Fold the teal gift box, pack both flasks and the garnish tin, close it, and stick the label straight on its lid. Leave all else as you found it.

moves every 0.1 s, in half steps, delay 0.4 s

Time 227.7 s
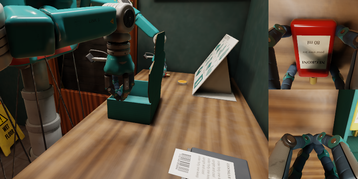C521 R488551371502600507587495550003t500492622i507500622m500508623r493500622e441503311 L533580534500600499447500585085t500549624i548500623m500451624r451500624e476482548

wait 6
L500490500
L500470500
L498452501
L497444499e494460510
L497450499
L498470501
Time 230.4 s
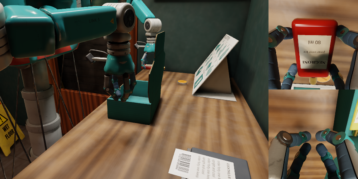C521 R488551371502600507587495550017t500486623i514500623m500516623r486500623e441503311 L517559496500600500449500586082t500549623i544500623m500454623r453500623e478465545

Rm500499500 L453466389m497520497
L453470389m497520497
L460476389i480501496m497520497
L476496393i480501496m497520497
L492520397500502500500i480501496m497520497r522501496e516524400
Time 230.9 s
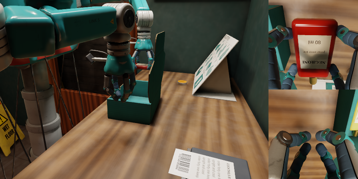C521 R488551371502600507587495550016t500486623i514500623m500515623r486500623e441503311 L505551465500600500450500586082t500549623i544500623m500454623r453500623e487461529

L505546413i481501496m497520497r522501496
L512562434i481501496m497520497r522501496
L509572466i481501496m497520497r522501496
L503572489i480501496m497520497r522501496
L502570499i480501496m497520497r522501496
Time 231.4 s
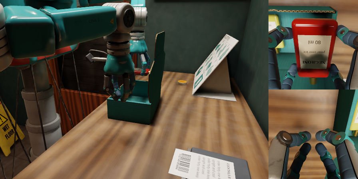C521 R488551370502600507587494550015t500486623i514500623m500514623r486500623e441503311 L499553434500600500450500587082t500549623i544500623m500454623r453500623e493466499

L500564500i481501496m496520497r522501496e497542481
L498550501i481501496m496520497r522501496
L498536501i481501496m496520497r522501496
L498526501500500500500i481501496m496520497r522501496
L498518501t500493500i487501499m498513499r514501499
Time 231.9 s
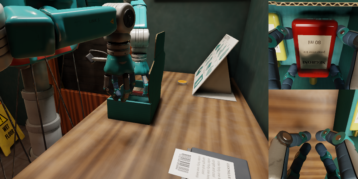C521 R488551371502600507587495550015t500486623i514500623m500514623r486500623e441503311 L501571429500600500450500587082t500549623i544500623m500454623r453500623e493478492

Lt500498500i497500500m499503500r503500500
Lt500501500i501500500m500499500r499500500
Lt500502500i502500500m500498500r498500500
Lt500504500i503500500m500497500r497500500
Lt500505500i507500500m500493500r495500500
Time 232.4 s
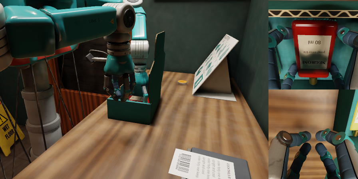C521 R488551371502600507587495550015t500486623i514500623m500514623r486500623e441503311 L501580429500600500451500587082t500549623i545500623m500454623r453500623e492485490

Lt500507500i510500500m500491500r493500500
Lt500503500i508500500m500493500r495500500
Lt500500499i504500500m500497500
Lt500498500
Lt500501500i502500500m500498500r498500500
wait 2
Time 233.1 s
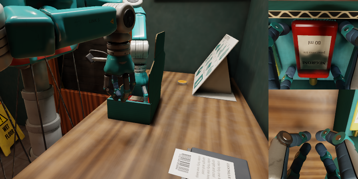C521 R488551371502600507587495550015t500486623i514500623m500514623r486500623e441503311 L500580429500600500451500587099t500556623i556500623m500444623r444500623e492485490

hold
Li501500500
hold
L498486501
L498452501
L498418501
L498406501
L497412499e502442512
L497432499e500452509
L498454501
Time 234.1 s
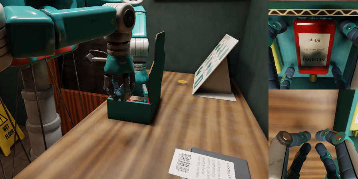C521 R488551371502600507587495550015t500486623i514500623m500514623r486500623e441503311 L500576429500600499450501587102t500558623i558500623m500442623r443500623e493482491

L498478501
hold
hold
L495480546500498500500t500499500i499500500m500501500r501500500
L498464592500494500500t500498500i498500500m500502500r502500500
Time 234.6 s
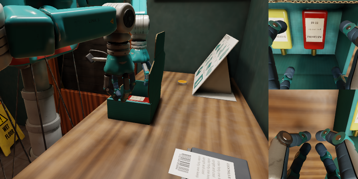C521 R488551370502600507587495550015t500486623i514500623m500514623r486500623e441503311 L500556429500600500450500587102t500558623i558500623m500442623r443500623e493469494

L518472613500494500500t500495500i494500500m500506500r506500500e489468606
L539494613500494500500t500498500i498500500m500503500r502500500e484482593
R499498498 L549504612500494500500t500496500i494500500m500506500r506500500
L551504611500494500500t500499500i499500500m500501500r501500500
L550502614500494500500i495500500m500505500r505500500
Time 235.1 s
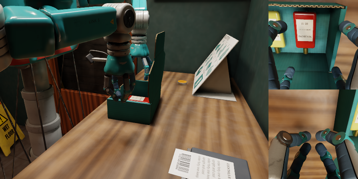C521 R488551370502600507587495550015t500486623i514500623m500514623r486500623e441503311 L500552439500600500448500586101t500557623i557500623m500443623r443500623e493465504

L550504614502494499500t500494500i489500500m500511500r511500500
L551504611502494499500t500499500i498500500m500502500r502500500e472500561
L552502613500494500500t500499500i502500500m500498500r498500500e473498551
L552502613500492500500
L551504611500492500500t500499500i502500500m500498500r498500500
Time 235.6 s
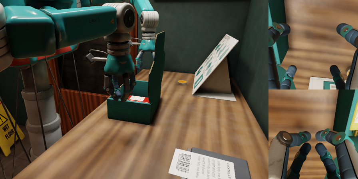C521 R488550371502600507587495550015t500486623i514500623m500514623r486500623e441503311 L513552469500600499444501583092t500553623i552500623m500448623r448500623e487463528

L551504611500494500500
L552504613502494499500t500499500i500500499
L551502611502494499500t500496500i494500500m500506500r506500500e492516514
L546502602499494498500t500499500i499500500m500501500r501500500e497514506
L528500564t500496500i495500500m500505500r505500500e497510504
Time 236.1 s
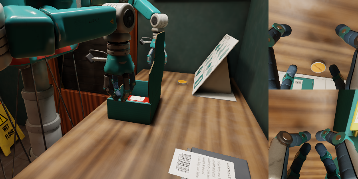C521 R488551371502600507587495550015t500486623i514500623m500514623r486500623e441503311 L528554500500600499439500579088t500551623i551500623m500450623r450500623e480465543

L508498523t500501500i501500500m500499500r498500500e501508502
hold
hold
hold
hold
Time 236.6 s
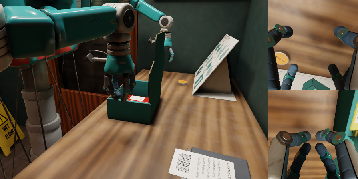C521 R488551371502600507587495550015t500486623i514500623m500514623r486500623e441503311 L540555526500600499435501576082t500548623i548500623m500452623r453500623e477469547

B500500495
B500500481
L499496498 B500500462
R496498497 L500496496 B500499449
B500497447
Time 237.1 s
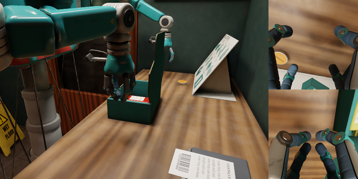C521 R488551371502600507587495550015t500486623i514500623m500514623r486500623e441503311 L540555526500600499435501576084t500549623i548500623m500452623r451500623e477469547

B500496454
B500494469
hold
R499496503 L496496505
hold
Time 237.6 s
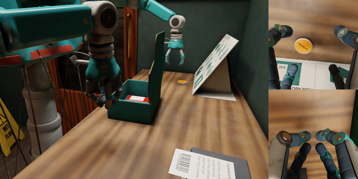C521 R478551358503600507593495536015t500486623i514500623m500514623r486500623e425503307 L553555504500600499447501585084t500549623i548500623m500452623r451500623e492469535

hold
hold
L508524498 B500500500
L516552496
L521564493
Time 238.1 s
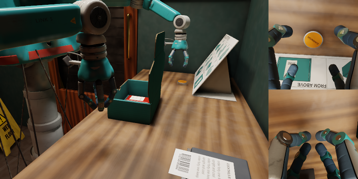C521 R475551356504600506594494533015t500486623i514500623m500514623r486500623e418503306 L556555499500600499450501587084t500549623i548500623m500452623r451500623e498469531

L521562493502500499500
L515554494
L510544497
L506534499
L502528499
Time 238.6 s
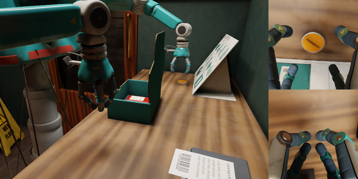C521 R475551356504600506594495533015t500486623i514500623m500514623r486500623e418503306 L560568498500600500450500587084t500549623i548500623m500452623r451500623e501480524

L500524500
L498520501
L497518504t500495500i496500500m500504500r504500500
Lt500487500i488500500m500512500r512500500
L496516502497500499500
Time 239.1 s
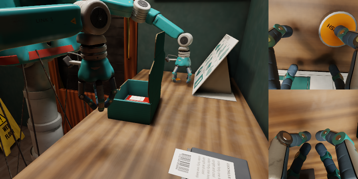C521 R475551356504600506594494533015t500486623i514500623m500514623r486500623e418503306 L562577497500600500450500587084t500550623i548500623m500452623r451500623e502488518

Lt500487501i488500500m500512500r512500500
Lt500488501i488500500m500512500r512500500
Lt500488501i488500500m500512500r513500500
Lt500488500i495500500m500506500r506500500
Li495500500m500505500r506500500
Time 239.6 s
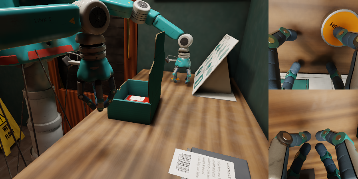C521 R475550356504600506594494533015t500486623i514500623m500514623r486500623e418503306 L562578497499600502450498586072t500546623i539500623m500461623r460500623e502489517

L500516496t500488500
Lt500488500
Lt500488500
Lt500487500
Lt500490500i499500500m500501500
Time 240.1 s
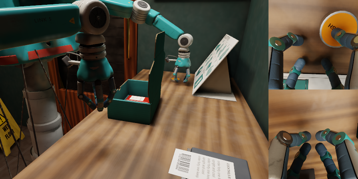C521 R475550356504600506594494533015t500486623i514500623m500514623r486500623e418503306 L561578498499600503450497586058t500544623i528500623m500472624r472500624e502489517

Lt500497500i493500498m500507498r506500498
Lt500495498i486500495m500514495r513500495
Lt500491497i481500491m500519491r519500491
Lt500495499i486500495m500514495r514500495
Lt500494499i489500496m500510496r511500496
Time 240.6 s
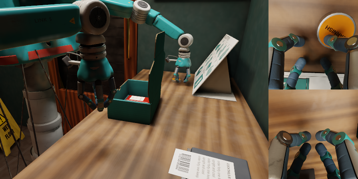C521 R475551356504600506594494533015t500486623i514500623m500514623r486500623e418503306 L562578497500600502450498587041t500529622i526500623m500474624r474500624e502489517

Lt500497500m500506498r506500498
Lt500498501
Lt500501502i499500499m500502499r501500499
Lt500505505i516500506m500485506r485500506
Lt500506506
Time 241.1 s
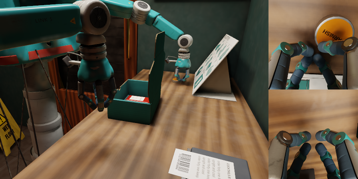C521 R475551356504600506594494533015t500486623i514500623m500514623r486500623e418503306 L562579497500600501450499587013t500518617i508500617m500492617r492500617e502489517

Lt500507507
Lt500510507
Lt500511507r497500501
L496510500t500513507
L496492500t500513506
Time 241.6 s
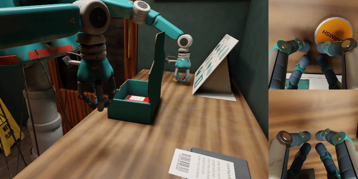C521 R475550356504600506594494533015t500486623i514500623m500514623r486500623e418503306 L562578497500600500450500587023t500517619i520500622m500480622r481500622e502489518

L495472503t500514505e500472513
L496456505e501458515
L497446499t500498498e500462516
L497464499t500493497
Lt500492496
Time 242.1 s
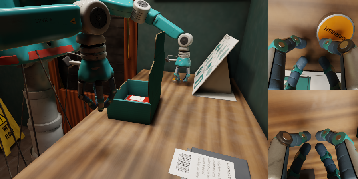C521 R475551356504600506594495533015t500486623i514500623m500514623r486500623e418503306 L562576497500600500450500587035t500526626i523500623m500478623r478500623e502488518

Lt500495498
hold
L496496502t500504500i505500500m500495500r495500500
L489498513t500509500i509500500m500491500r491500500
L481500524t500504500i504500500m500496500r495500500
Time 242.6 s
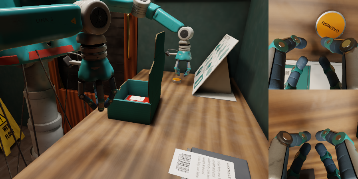C521 R475551356504600506594495533015t500486623i514500623m500514623r486500623e418503306 L562569497500600500450500587033t500524623i523500623m500478623r478500623e502481521

L478502530t500509500i510500500m500490500r490500500
L478502530t500503500i504500500m500496500r496500500
L479502528t500512500i512500500m500488500r488500500
L483500523t500503500i503500500m500496500r496500500
L488500516t500510500i510500500m500489500r489500500
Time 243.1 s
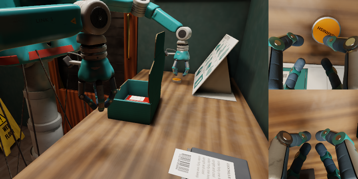C521 R475551356504600506594495533015t500486623i514500623m500514623r486500623e418503306 L559569500500600500450500587044t500529623i528500623m500472623r472500623e501480524

L491498509t500512500i512500500m500488500r487500500
Li512500500
hold
Lr497500500
Lm500498500
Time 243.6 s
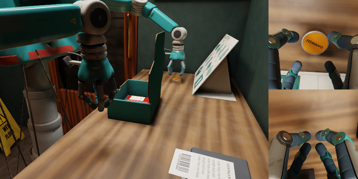C521 R475551356504600506594495533015t500486623i514500623m500514623r486500623e418503306 L555570506500600500450500587065t500539623i538500623m500461623r461500623e498478531

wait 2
L504516500
L509532500
L504534500
L501526502
L498522501
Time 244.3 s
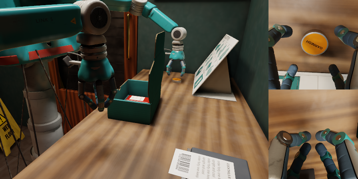C521 R475551356504600506594495533015t500486623i514500623m500514623r486500623e418503306 L555570506500600500450500587084t500549623i549500623m500451623r451500623e498479531

L498520501
L500512500
hold
hold
Lt500496500i495500500m500504500r504500500
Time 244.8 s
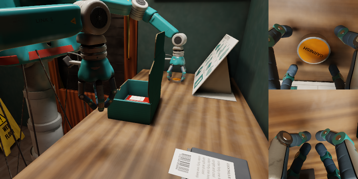C521 R475551356504600506594495533015t500486623i514500623m500514623r486500623e418503306 L556578506500600500450500587084t500549623i549500623m500451623r451500623e499485528

Lt500488500i488500500m500512500r512500500
Li488500500r512500500
Lt500488500i488500500m500512500r512500500
Lt500488500i488500500m500512500r512500500
Lt500488500i488500500m500512500r512500500
Lt500496499i494500499m500506499r506500499
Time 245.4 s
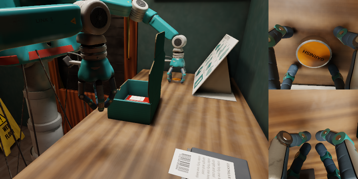C521 R475551356504600506594495533015t500486623i514500623m500514623r486500623e418503306 L556580506500600500450500587078t500545623i545500623m500454623r454500623e499486527

Lt500492497i489500496m500513496r512500496
L497498499t500487494i481500492m500520492r520500492
Lt500486495i480500493m500521492r521500492
hold
Lm500520493
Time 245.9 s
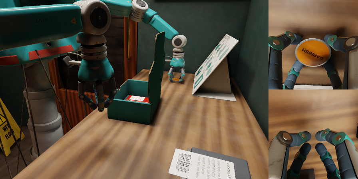C521 R475551356504600506594495533015t500486623i514500623m500514623r486500623e418503306 L556580506500600500450500587050t500531623i531500623m500468623r468500623e499486527

hold
hold
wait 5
L498494501
L498476501e501476502
L498454501e500462509
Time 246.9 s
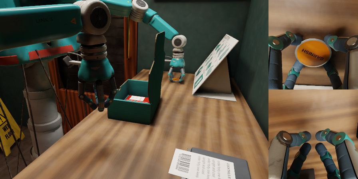C521 R475551356504600506594495533015t500486623i514500623m500514623r486500623e418503306 L556580506500600500450500587049t500531623i531500623m500468623r469500623e499486527

L498444501e497464515
L498450501
L498466501
hold
hold
hold
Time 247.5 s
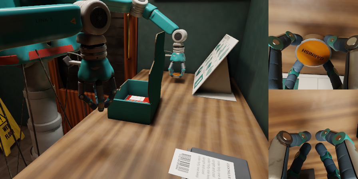C521 R475551356504600506594495533015t500486623i514500623m500514623r486500623e418503306 L556571506500600500450500587049t500531623i531500623m500468623r469500623e499480529

R529508541500488500500 L463480465
R559520579500476500500 L429460432
R565522586500474500500 L414452421
R551516568500478500500 L412454422e494454506
R527508538 L413454420e496456497
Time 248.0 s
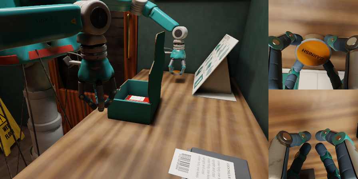C521 R478552359503600507593495536015t500486623i514500623m500514623r486500623e421504309 L553567503500600500450500587049t500531623i531500623m500468623r469500623e498475532

R507500512499496498500 L412454418e500464491
L413454420e503470485
L413454420e507472476
L413454420
L415456419
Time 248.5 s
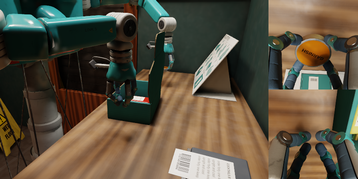C521 R489556373501600507587495550015t500486623i514500623m500514623r486500623e434505322 L533557484501600500450501587049t500531623i531500623m500468623r469500623e496464534

L425466416
L433478411
L452498403e529504407
L468516395e529516393
L481532390e523530387
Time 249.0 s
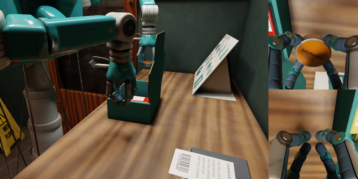C521 R489556373502600507587495550015t500486623i514500623m500514623r486500623e434505322 L508545460501600500450500587049t500531623i531500623m500468623r469500623e499457524

L488540390
L490546401
L490552419
L495560448500500500500
L497566474
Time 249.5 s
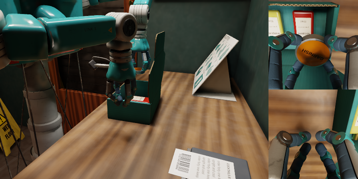C521 R489556373502600507587495550015t500486623i514500623m500514623r486500623e434505322 L500549434500600500450500587049t500531623i531500623m500468623r469500623e505460502

L500562491e497542481
L499552498e496530484
L498536501e497524490
R498498501 L498522501e498518496
L499518503
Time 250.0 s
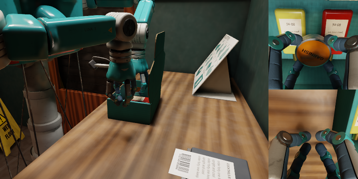C521 R489556373502600507587495550015t500486623i514500623m500514623r486500623e434505322 L499567418500600500450500587049t500531623i531500623m500468623r469500623e505476480

L499514503t500490497i486500495m500515495r515500495
L498508501t500497499i495500499m500505499r505500499
Lt500501500i501500500m500499500r499500500
Lt500502500i502500500m500498500r498500500
Lt500503500i503500500m500497500r497500500
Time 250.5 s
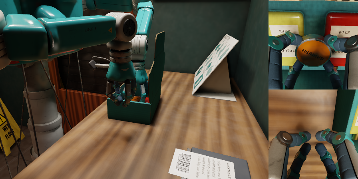C521 R489556373502600507587495550015t500486623i514500623m500514623r486500623e434505322 L499575418500600500450500587049t500531623i531500623m500469623r469500623e504481479

Lt500504500i504500500m500496500r496500500
Lt500506500i506500500m500494500r494500500
Lr496500500
Lm500497500r497500500
hold
